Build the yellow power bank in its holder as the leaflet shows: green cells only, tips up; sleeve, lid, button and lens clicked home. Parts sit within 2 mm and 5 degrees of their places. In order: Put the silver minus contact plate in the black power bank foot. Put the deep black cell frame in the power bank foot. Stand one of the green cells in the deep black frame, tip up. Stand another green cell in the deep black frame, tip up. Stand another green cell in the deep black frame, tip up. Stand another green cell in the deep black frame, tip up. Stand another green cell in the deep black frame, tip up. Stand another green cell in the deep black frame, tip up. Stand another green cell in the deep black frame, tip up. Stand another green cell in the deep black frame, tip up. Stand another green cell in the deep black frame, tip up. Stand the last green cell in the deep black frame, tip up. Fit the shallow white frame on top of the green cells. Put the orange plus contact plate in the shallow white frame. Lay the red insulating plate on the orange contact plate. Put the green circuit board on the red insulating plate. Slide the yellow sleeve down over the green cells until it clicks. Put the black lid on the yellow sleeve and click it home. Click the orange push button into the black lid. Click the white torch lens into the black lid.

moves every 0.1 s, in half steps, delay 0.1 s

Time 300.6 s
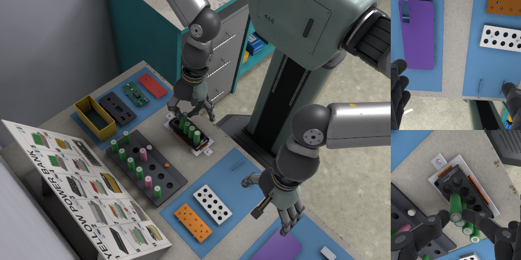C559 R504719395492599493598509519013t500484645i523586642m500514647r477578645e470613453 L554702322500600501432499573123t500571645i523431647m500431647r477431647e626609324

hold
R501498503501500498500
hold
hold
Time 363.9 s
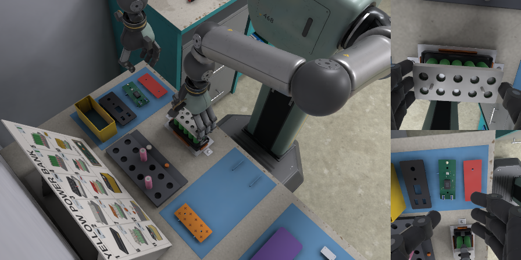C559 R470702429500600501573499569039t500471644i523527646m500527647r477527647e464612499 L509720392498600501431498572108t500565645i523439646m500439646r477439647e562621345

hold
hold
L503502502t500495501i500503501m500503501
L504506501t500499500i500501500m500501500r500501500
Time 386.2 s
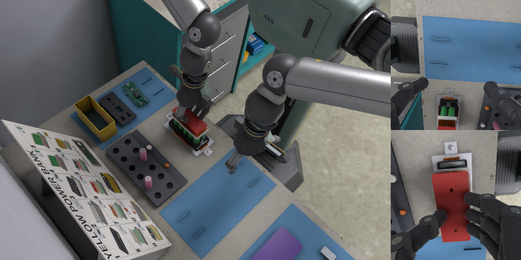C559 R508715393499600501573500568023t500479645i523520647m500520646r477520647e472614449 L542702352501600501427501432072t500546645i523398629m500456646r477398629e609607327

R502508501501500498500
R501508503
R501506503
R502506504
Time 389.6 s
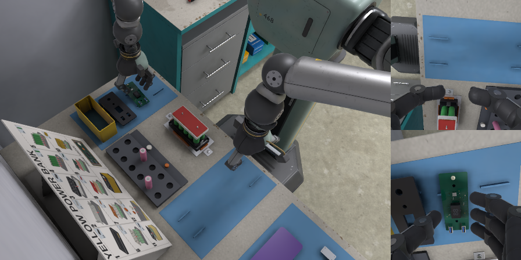C559 R464729428499600500578501563037t500472645i523526647m500527646r477526647e458626495 L542702352501600501427501432027t500524628i523399630m500480630r477399630e609607327

hold
hold
hold
R503498499
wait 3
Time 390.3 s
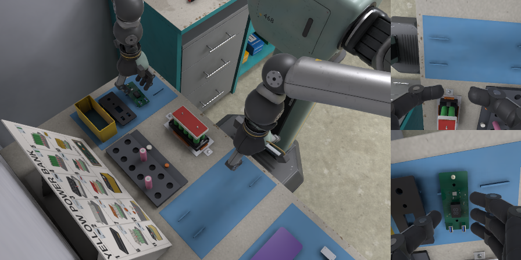C559 R465729428499600500578501563037t500472645i523526647m500527646r477526647e458626494 L542702352501600501427501432027t500524629i523398629m500478631r477397629e609607327

R503512499
R503526499500502500500
R502530501
R503526502
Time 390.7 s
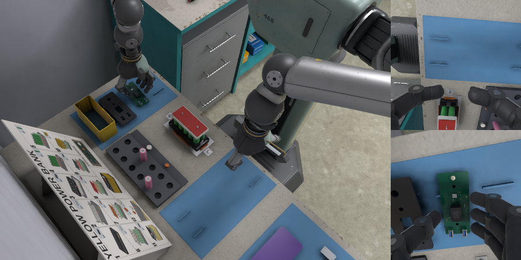C559 R465734428499600501579500562037t500472645i523526647m500527646r477526647e457629493 L542702352501600501427501432027t500524629i523398629m500478631r477397629e609607327

R502514501
hold
hold
Rt500502500i500498500m500499500r500498500
Rt500505500i500495500m500495500r500495500
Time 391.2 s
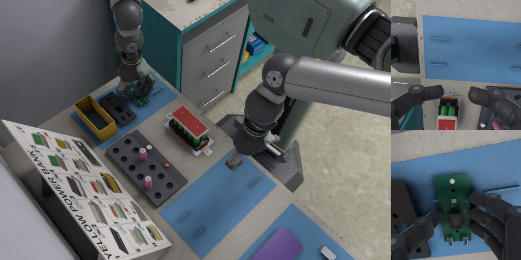C559 R465736428499600500579501562036t500472645i523526647m500526646r477526647e457630492 L542702352501600501427501432027t500524629i523398629m500478631r477397629e609606327

Rt500508500i500491500m500492500r500492500
Rt500507500i500495500m500490500r500495500
Ri500500499m500496500r500495500
Rt500505500i500502500m500496500r500495500
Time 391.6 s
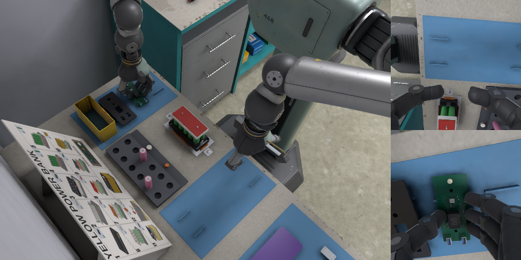C559 R465735428499600500579501562023t500478645i523520647m500519647r477521647e457630492 L542702352501600501427501432027t500524629i523398629m500478631r477397629e609606327

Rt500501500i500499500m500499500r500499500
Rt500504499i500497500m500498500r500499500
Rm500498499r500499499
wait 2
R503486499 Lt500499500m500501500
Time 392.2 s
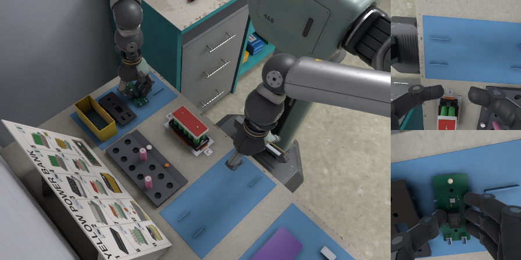C559 R465735428499600500578501562023t500479645i523519647m500520647r477520647e457630493 L542702352501600501427501432027t500524629i523398629m500478631r477397629e609607327

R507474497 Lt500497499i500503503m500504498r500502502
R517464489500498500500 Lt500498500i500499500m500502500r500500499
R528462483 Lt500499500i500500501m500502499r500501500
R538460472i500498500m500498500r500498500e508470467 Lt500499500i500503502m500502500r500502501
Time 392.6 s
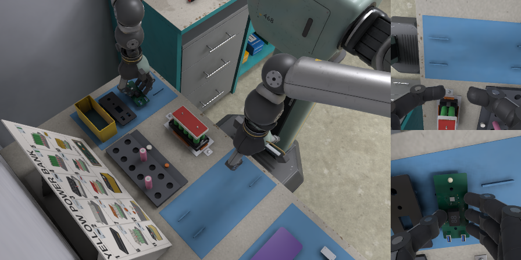C559 R467730426499600500578501563019t500481645i523519647m500518646r477519646e458626491 L542702352501600501427501432023t500522628i523398629m500481630r477399631e609606327

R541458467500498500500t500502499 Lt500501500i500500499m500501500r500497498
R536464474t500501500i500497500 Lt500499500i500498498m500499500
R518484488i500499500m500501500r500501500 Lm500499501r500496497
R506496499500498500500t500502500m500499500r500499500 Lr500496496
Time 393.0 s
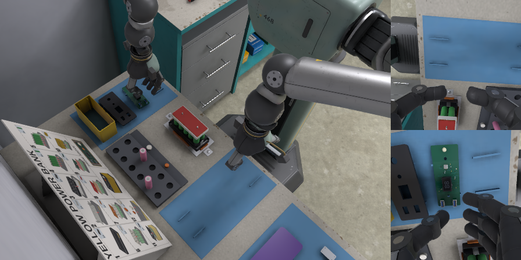C559 R474722420498600500577501563017t500483644i523517646m500517646r477518646e459621486 L542702352501600501427501432022t500522629i523398629m500481630r477400632e609607327

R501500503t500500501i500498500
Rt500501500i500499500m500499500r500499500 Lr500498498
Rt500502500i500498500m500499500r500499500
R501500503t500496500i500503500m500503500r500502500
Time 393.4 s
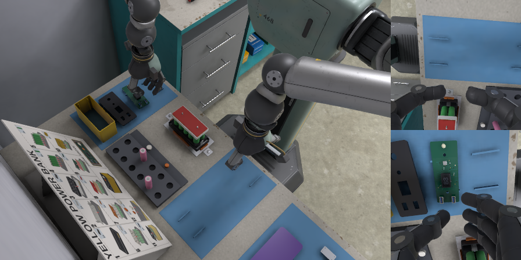C559 R474722420499600500577501564015t500483645i523516646m500516646r477517646e459621486 L542702352501600501427501432022t500521629i523397629m500481631r477398629e609607327

R492506509t500492500i500507500m500506500r500506500
R480514516500502500500t500489500i500510500m500510500r500509500
R469520522500504500500t500491500i500509500
R465524525500504500500
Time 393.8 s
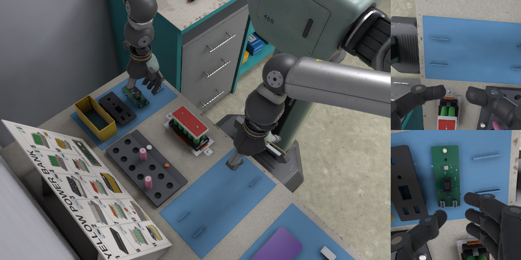C559 R471725423499600501578501563029t500476645i523522646m500523646r477523646e459624489 L542702352501600501427501432022t500521629i523397629m500481631r477397629e609607327

R471520522
R480514516499502502500
R493506507
R501500503
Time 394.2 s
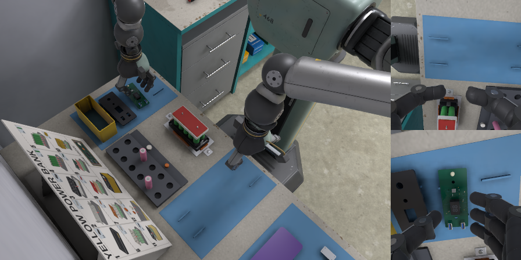C559 R465729427499600500579501562036t500472645i523527647m500526646r477526646e458626493 L542702352501600501427501432022t500521629i523397629m500481631r477397629e609607327

hold
hold
R503512499
R503524499501500498500
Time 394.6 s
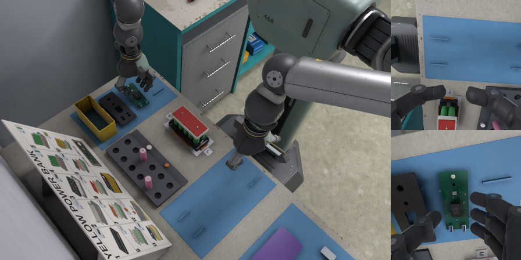C559 R465729427498600500579501562037t500472645i523527647m500526646r477526646e458626493 L542702352501600501427501432022t500521629i523397629m500481631r477397629e609607327

R502528501
R502526501
R502514501
hold
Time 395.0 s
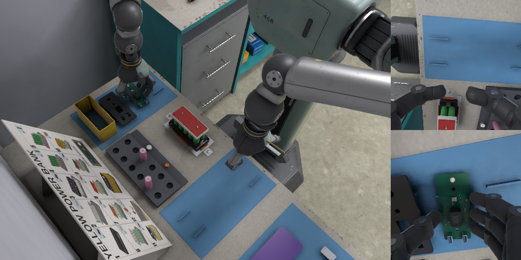C559 R465735427500600501579500562037t500472645i523527647m500526646r477526646e457629491 L542702352501600501427501432022t500521629i523397629m500481631r477397629e609607327

hold
Rt500501500i500498500m500499500r500499500
Rt500505500i500495500m500495500r500495500
Rt500508500i500492500m500492500r500492500
Rt500510500i500490500m500490500r500490500
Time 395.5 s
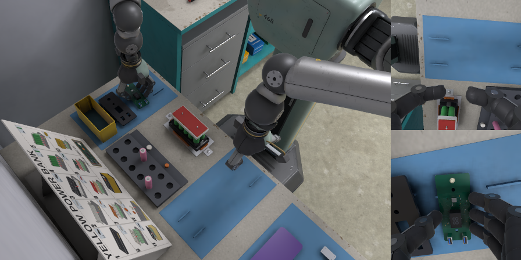C559 R465735427499600501579500562032t500474645i523524647m500524646r477523646e457630491 L542702352501600501427501432022t500521629i523397629m500481631r477397629e609607327

Rt500503500i500498500m500499500r500499500
Rt500503500i500499500m500499500r500499500
hold
Rt500502499
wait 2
R504486501
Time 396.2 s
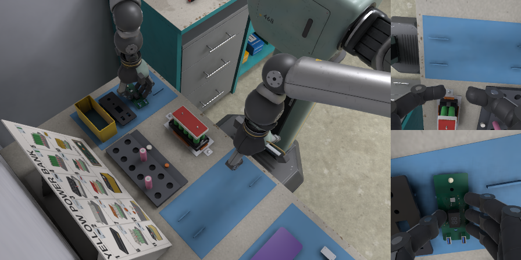C559 R465735427499600501579500562023t500479645i523520647m500520647r477520647e457630491 L542702352501600501427501432022t500521629i523397629m500481631r477397629e609607327

R506472499e505482496
R515466491
R527464482
R536460474502498501500
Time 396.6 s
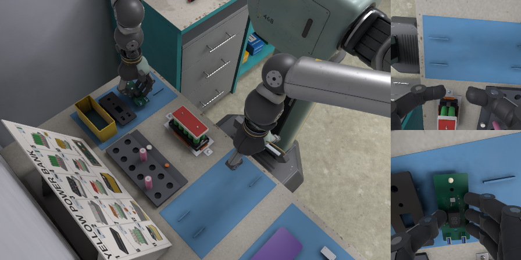C559 R466731426499600501579500561023t500479645i523520647m500520647r477520647e458627491 L542702352501600501427501432022t500521629i523397629m500481631r477397629e609607327

R543458468502496501500
R544456466500496500500
R544456469
R544458469500498500500
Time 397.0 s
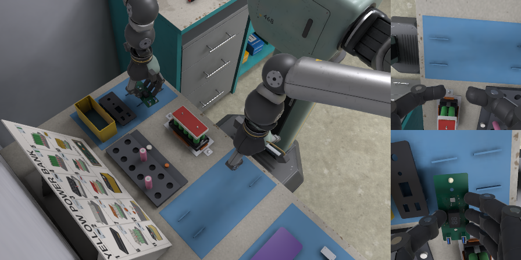C559 R476721418499600501577501563023t500479645i523520647m500520647r477520647e460620482 L542702352501600501427501432022t500521629i523397629m500481631r477397629e609607327

R544460466500496500500e514468461
R546464466501496498500
R550472464
R551484462500498500500
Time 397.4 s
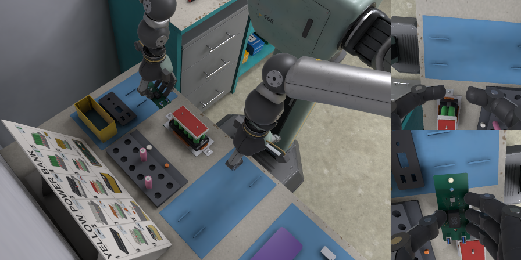C559 R485713411499600501576500565023t500479645i523520647m500520647r477520647e463614473 L542702352501600501427501432022t500521629i523397629m500481631r477397629e609607327

R554492459500496500500
R555502460498496499500
R554508461498496499500
R552510460e522500438
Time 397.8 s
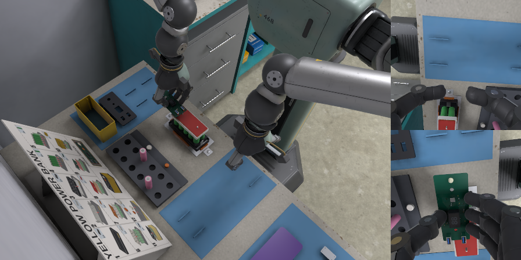C559 R495712403499600501575500566023t500479645i523520647m500520647r477520647e466614464 L542702352501600501427501432022t500521629i523397629m500481631r477397629e609607327

R551510462500498500500
R545508468500498500500
R535506475498498499500
R520502487498498499500
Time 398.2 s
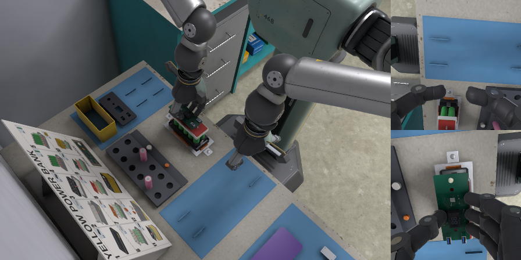C559 R506714394498600501573500568023t500479645i523520647m500520647r477520647e471614451 L543702352501600501427501432022t500521629i523397629m500481631r477397629e609607327

hold
hold
hold
hold
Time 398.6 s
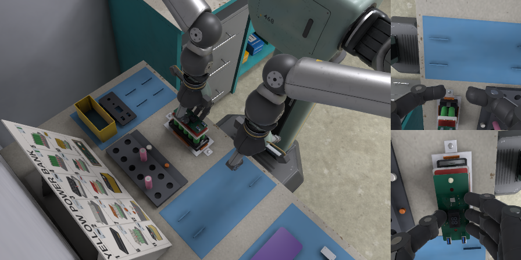C559 R509714392499600501573500569023t500479645i523520647m500520647r477520647e472614449 L542702352501600501427501432022t500521629i523397629m500481631r477397629e609607327

hold
R501500503
R499500504
hold
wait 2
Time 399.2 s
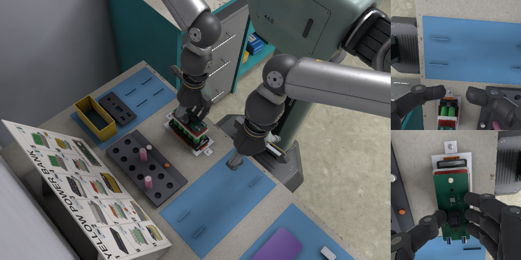C559 R508715392499600501573500569023t500479645i523520647m500520647r477520647e471615449 L542702352501600501427501432022t500521629i523397629m500481631r477397629e609607327

R502502501
R502506501
R502506501
R501504503
R501506503
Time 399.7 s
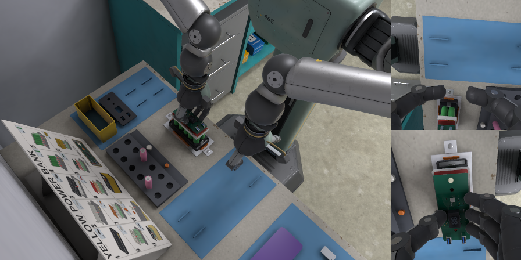C559 R508716392499600501573500569023t500479645i523520647m500520647r477520647e471615448 L542702352501600501427501432022t500521629i523397629m500481631r477397629e609607327

R501508503
hold
hold
hold
